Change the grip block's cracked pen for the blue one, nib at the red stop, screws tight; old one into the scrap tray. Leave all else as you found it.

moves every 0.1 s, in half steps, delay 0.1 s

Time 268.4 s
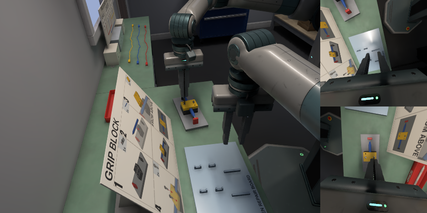C540 R512627416500600499400500503003e556555489 L538618346500600500600500492030e571558268

R506504503502532500500
hold
hold
hold
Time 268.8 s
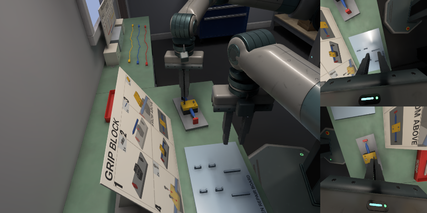C540 R512627416500600500403500524003e556552489 L538618346500600500600500492030e571558268

R502498502500496500500
R502494502500486500500
R500494502500460500500
R498494502500430500500
R496496499500400500500
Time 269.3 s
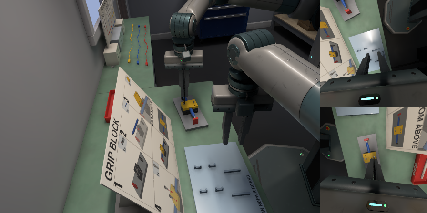C540 R512627416500600500400500509003e556552489 L538618346500600500600500492030e571558268

R494498499500378500500e494520489
R494498497500366500500
R496498497500362502500
R499498496500360502500e494518489
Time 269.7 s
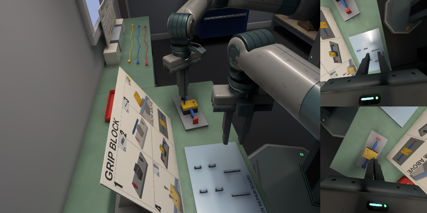C540 R510627415500600500419500441003e555555488 L538618346500600500600500492030e571558268

R499500494500360502500
R499498494500360500500
R501498492500360500500
R503498492500360500500e496514487
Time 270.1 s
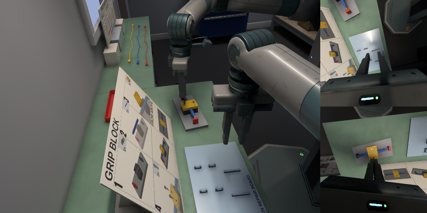C540 R510627414500600500491500400003e555559487 L538618346500600500600500492030e571558268

R505498495500360502500e496510489
R507498495500360502500
R509498495500360502500
R511498498500360500500e497512493
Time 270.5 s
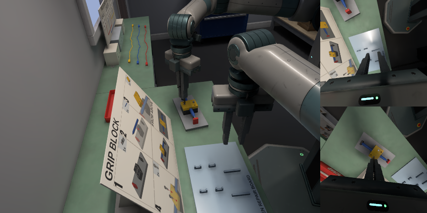C540 R510627413500600500569500428003e554561486 L538618346500600500600500492030e571558268

R510498500500360500500e497510493
R512498500500360500500e498510498
R512498502500360502500e499512504
R512498504500360502500e499510504
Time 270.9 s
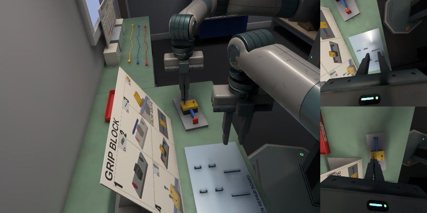C540 R512627412501600500600499504003e554563486 L538618346500600500600500492030e571558268

R509498506500362500500e500508502
R509498506500362500500
R509498508500360500500
R509498510500360500500
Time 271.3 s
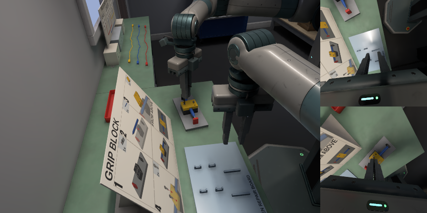C540 R513627413500600500563500577003e554564487 L538618346500600500600500492030e571558268

R506498511500360500500e499510504
R502498511500364500500e500504502
R501498508498386500500
R501500506498414500500
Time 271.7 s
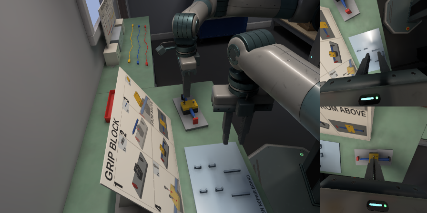C540 R513627415500600500485500599003e554566489 L538618346500600500600500492030e571558268

R501506504500450500500
R502510502500476502500
hold
hold
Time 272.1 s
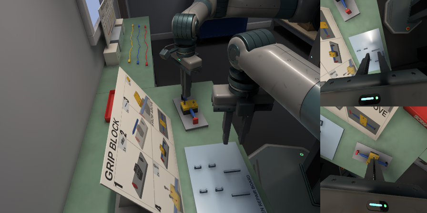C540 R513627415500600500456500590003e554567490 L538618346500600500600500492030e571558268

R502508500
hold
hold
R504506499500524500500
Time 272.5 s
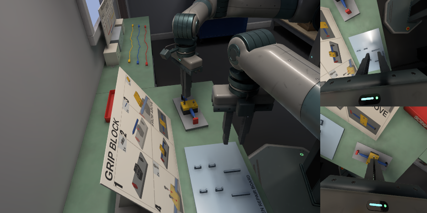C540 R513627415500600500455500590003e554567490 L538618346500600500600500492030e571558268

R505506497500552500500
R505506495500588498500e499498492
R503506494498616498500
R503506494498634500500
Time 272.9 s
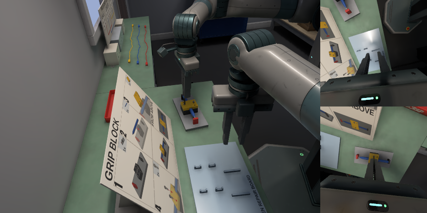C540 R513627414500600500488500599003e554567489 L538618346500600500600500492030e571558268

R501506494500640500500
R499506494500642500500e498496488
R497506495500642498500
R496506497500642498500
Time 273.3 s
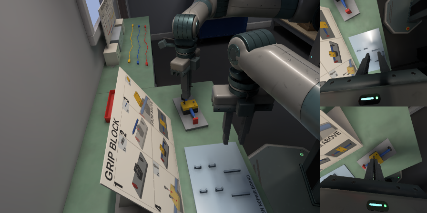C540 R513627413499600499565501576003e554566488 L538618346500600500600500492030e571558268

R496506499500642498500e498498488
R496506501502642498500
R495506503502642498500e500490488
R495506505500642498500
